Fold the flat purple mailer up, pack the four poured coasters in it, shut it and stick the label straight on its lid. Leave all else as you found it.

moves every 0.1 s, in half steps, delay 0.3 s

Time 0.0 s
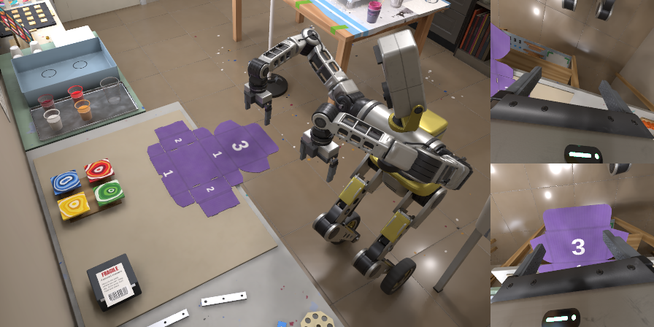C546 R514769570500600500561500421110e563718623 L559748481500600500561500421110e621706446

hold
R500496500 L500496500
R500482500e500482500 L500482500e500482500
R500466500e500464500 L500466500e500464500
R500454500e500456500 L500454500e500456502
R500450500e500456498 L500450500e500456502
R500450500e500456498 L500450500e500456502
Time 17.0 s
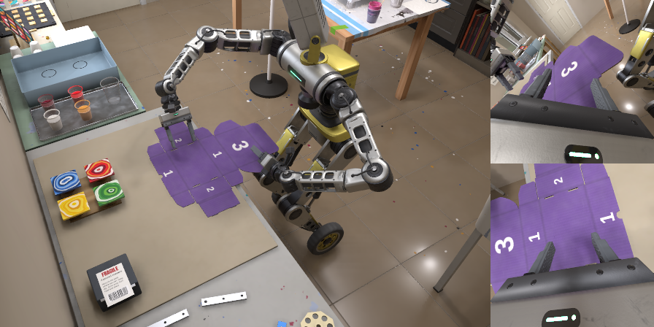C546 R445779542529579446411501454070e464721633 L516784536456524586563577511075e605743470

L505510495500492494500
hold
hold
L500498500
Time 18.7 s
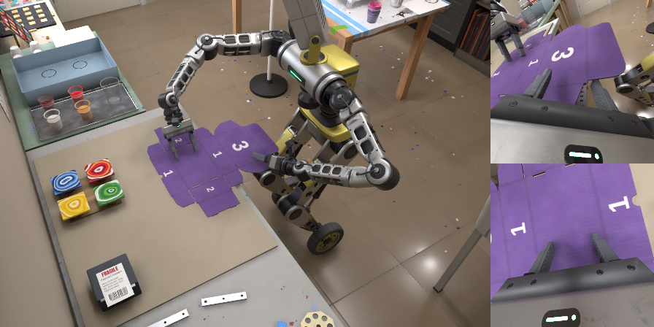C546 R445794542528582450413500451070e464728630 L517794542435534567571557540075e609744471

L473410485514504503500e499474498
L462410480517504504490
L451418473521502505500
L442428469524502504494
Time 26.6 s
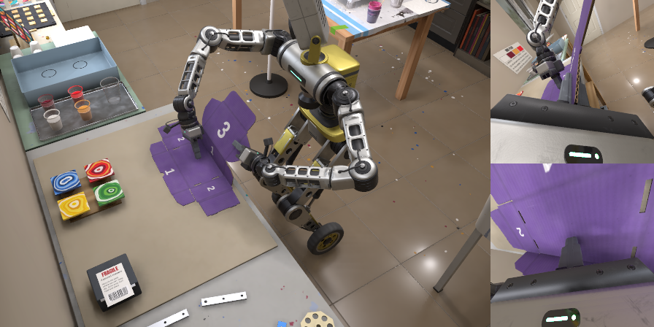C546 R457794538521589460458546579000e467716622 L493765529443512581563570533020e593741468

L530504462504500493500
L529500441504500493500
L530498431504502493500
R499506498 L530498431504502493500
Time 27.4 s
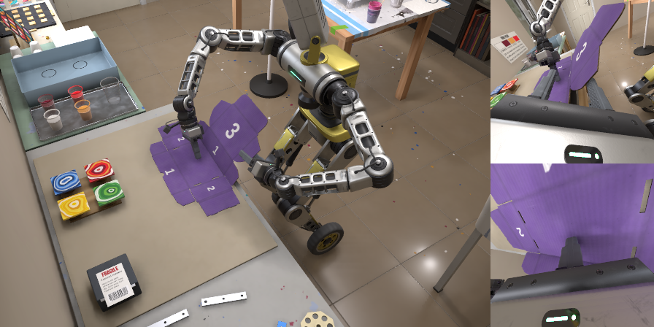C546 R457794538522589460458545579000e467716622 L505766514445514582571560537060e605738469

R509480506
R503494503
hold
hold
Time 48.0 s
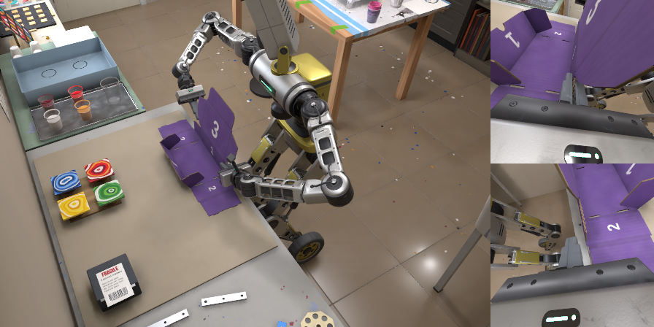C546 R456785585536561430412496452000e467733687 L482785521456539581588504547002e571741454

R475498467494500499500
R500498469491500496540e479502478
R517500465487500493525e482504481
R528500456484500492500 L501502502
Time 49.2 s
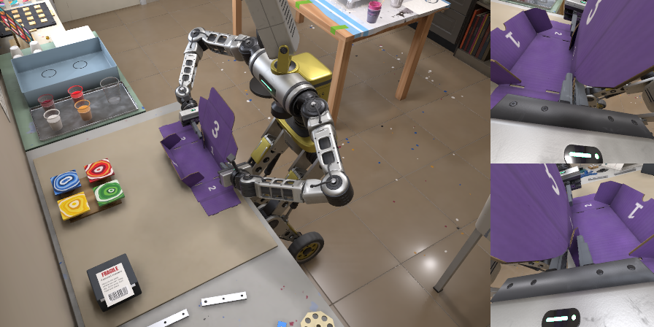C546 R463785558544528415412497453020e453744671 L482785521456539581589504546002e571740454

hold
R500500498500498500522
R506500501
R506500508503498503540
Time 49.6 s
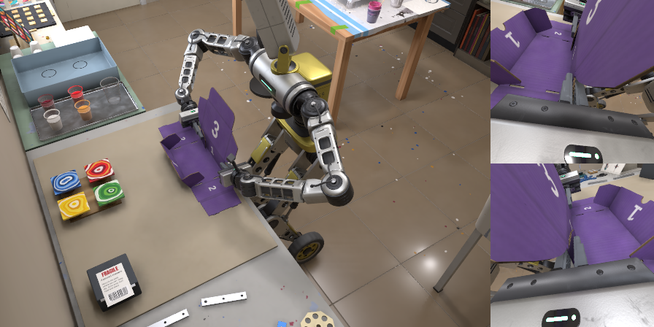C546 R462785557544526414411497454008e452746670 L482785521456539581588504547002e571740454

R494500515509500504500
R482500520516500508510
R477502533524500512500
R471500550529500516500
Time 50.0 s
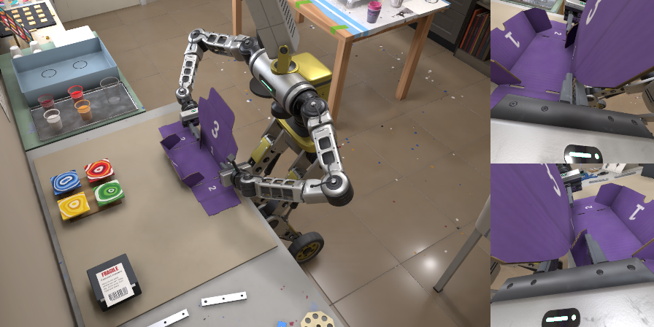C546 R463785558544528415412496453048e453745671 L482785521456539581588504546002e571740454

R457500572531502516500
R441502584533504515512
R433506578540512512500
R428510562548522512500
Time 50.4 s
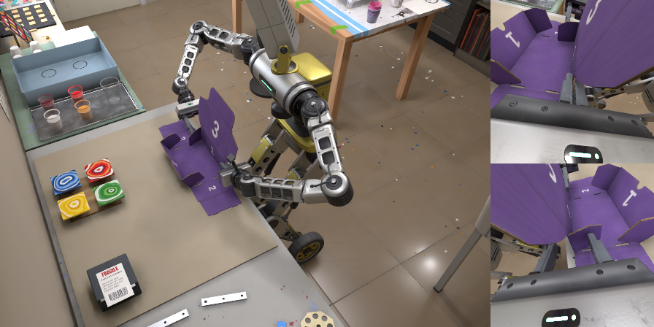C546 R458785565541545420412496453058e455738675 L482785521456539581589504546002e571740454

R428512548551528511500
R431512536549530510500e480480482 Le498500500
R434510531549532510500
R437510529549532508500
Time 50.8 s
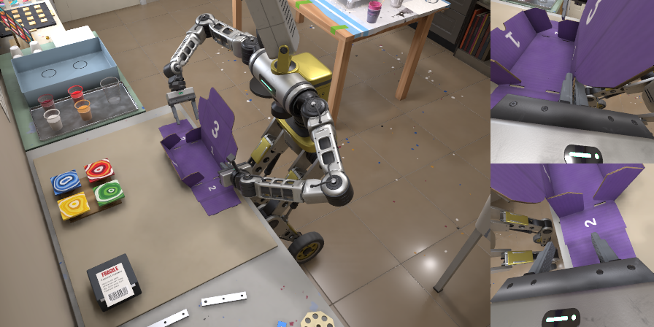C546 R442786583526574438407501463070e460733681 L482785521456539581588504546002e571740454

R438510532547532508500
R438508532547532508500
R438506532549532508500
R443506529545530509500
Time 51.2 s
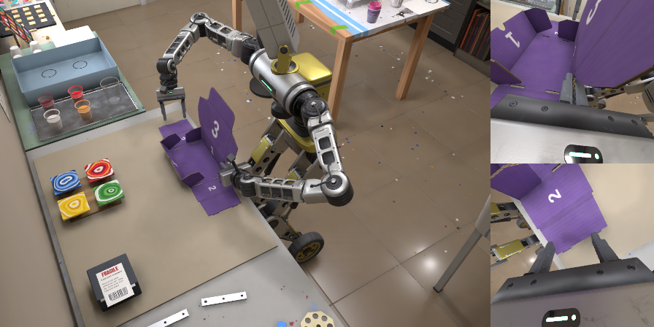C546 R428789590508594466401504488070e454729675 L482785521456539581588504546002e571740454

R466504518527518507500e479480462
Re493488486
hold
R500500498500500500500
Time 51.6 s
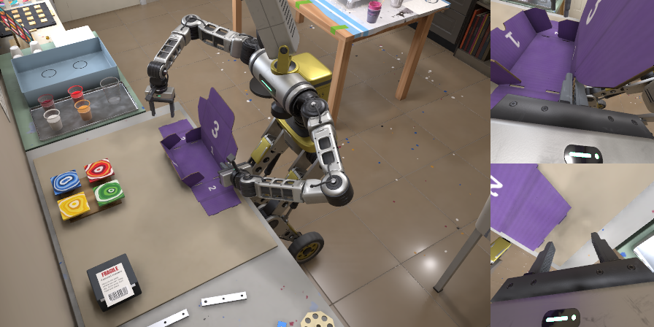C546 R415790597498600498401498511070e446725664 L482785521456539581588504546002e571740454

R500500498
hold
hold
hold
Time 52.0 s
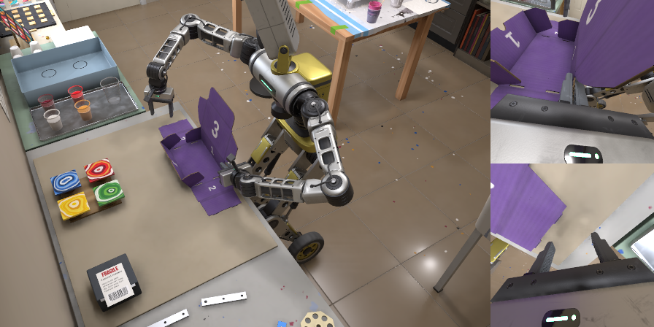C546 R415790597497600500401497512070e445723662 L482785521456539581588504546002e571740454

R503516503
R505530505
R505530503500502498500
R504520499
R504510491500500500500
R506502483
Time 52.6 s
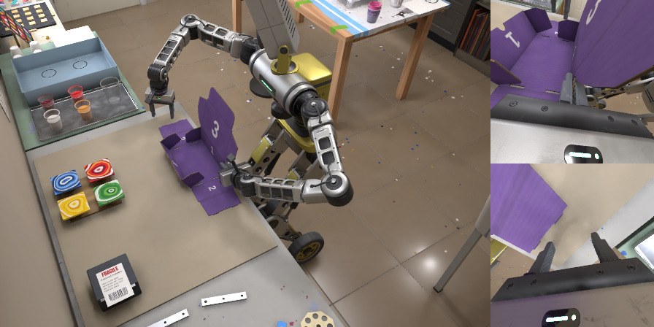C546 R415792598497600500401497512070e446725663 L482785521456539581588504546002e571740454

R509500482
R508498485
R504492493
R504482493
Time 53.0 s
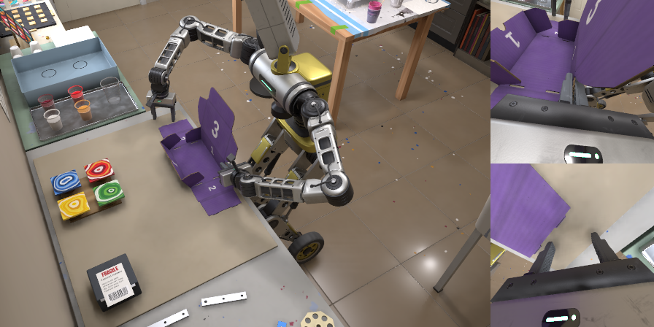C546 R417796596498600501401498513070e445725661 L482785521456539581588504546002e571740454

R504474491
R505470489
R506470485496500499500
R509472482493500496500
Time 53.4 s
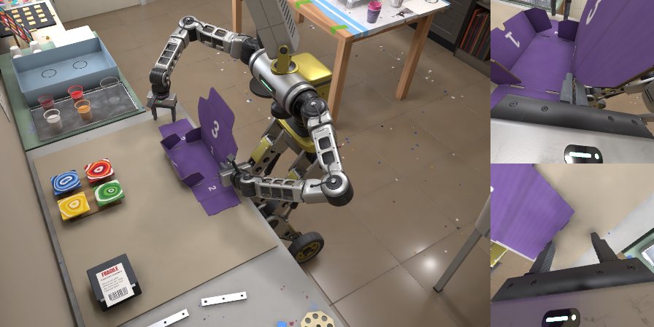C546 R417794595497600501401497512069e444725660 L482785521456539581588504546002e571740454

R512474478485496492500
R514478470476494488500
R518486463467490483500
R522496456459488481500
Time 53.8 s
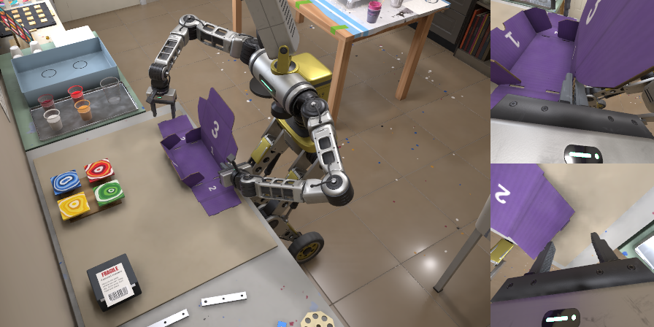C546 R418788593498600499401498512069e444723660 L482785521456539581588504547002e571740454

R522512456459488483500
R518524463464492487500
R510532478489498495500
R504538493517506506500
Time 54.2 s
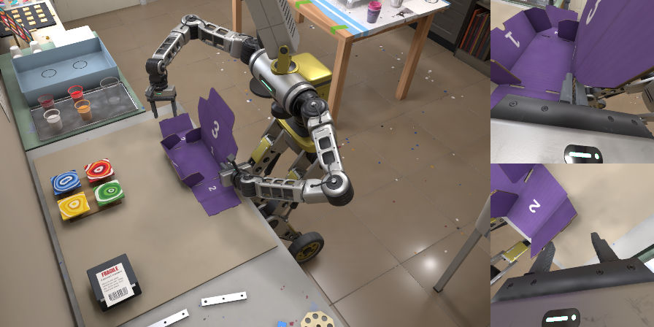C546 R422784586510597477401511503070e446725664 L482785521456539581588504546002e571740454

R500536502539512516500e477480459
R498532508548516523500e472472441
R499518506542516521500
R500512498529512516500
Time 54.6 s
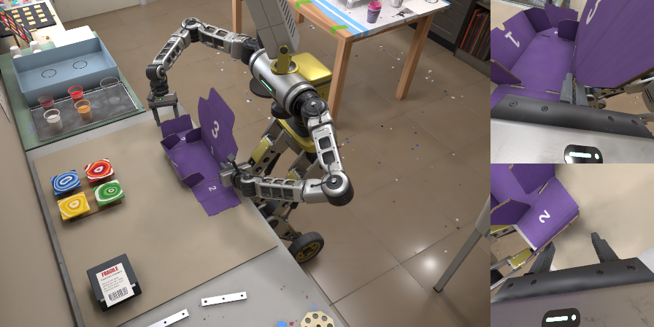C546 R424790581514594469401515500070e446728663 L482785521456539581588504547002e571740454

R504506493516506508500
R505500489
R504492491
R504482493
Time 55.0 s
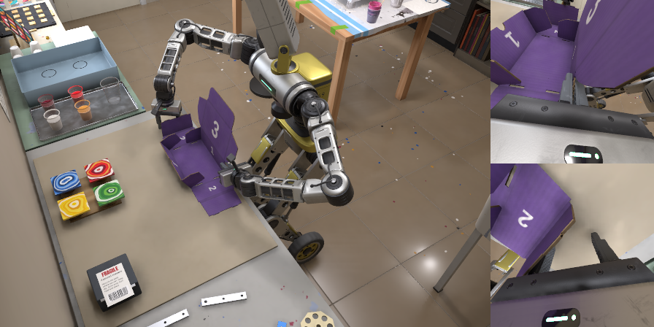C546 R424795582499600498401499512070e440724652 L482785521456539581588504547002e571740454

R504476493
R504474491
R505472489
R503468488498498500518
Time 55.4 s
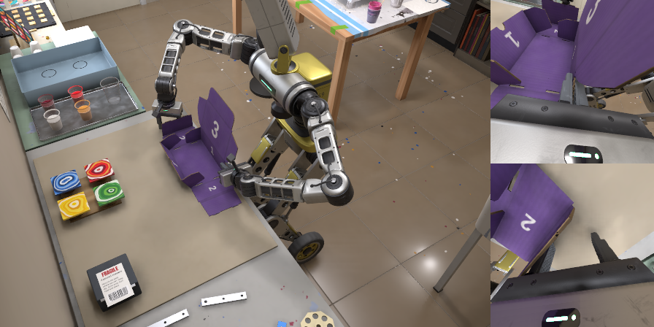C546 R425794580498600501401497513069e440723649 L482785521456539581588504547002e571740454

R496464484500482494500
R488462476500466485519
R483462461500458475500
R485466447504454470507
